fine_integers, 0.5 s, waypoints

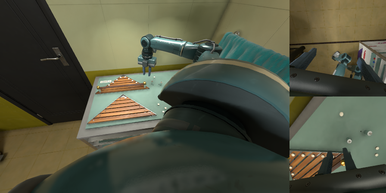R 428 -517 101, 0 0 -100, -95 -31 -1, 28. L 302 435 238, 1 0 -100, 52 -85 0, 110. Base. Head -51 48. Camera 79 -61 502, 42 -52 -75, -78 -63 0
42833,-51695,10136,-25417,18377,-35,2782,30201,43538,23752,30242,8485,163,11000,0,0,0,-8910,8422

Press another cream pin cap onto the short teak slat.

42487,-61274,6966,-24060,20157,-13,2782,30203,43531,23747,30247,8485,160,11000,6,-9,1,-8906,8421
